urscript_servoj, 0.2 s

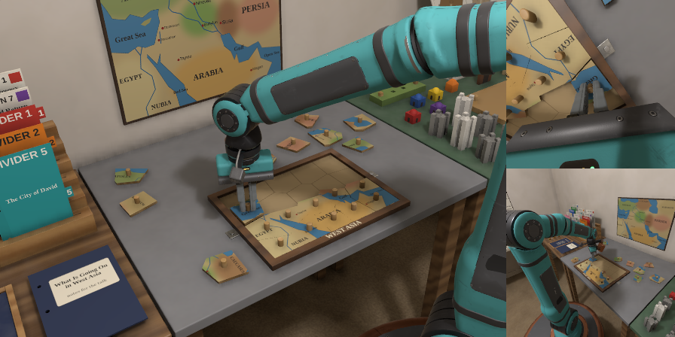R joints -53 -8 126 0 62 53, 344 372 32, 0 0 -100, 0 100 0, 10. Camera -534 419 702, 83 -6 -55, -11 -99 -6
servoj([-0.9200, -0.1428, 2.2031, -0.0004, 1.0813, 0.9221])
rq_move(231)

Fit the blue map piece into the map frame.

servoj([-0.9252, -0.1425, 2.2139, -0.0004, 1.0698, 0.9274])
rq_move(254)
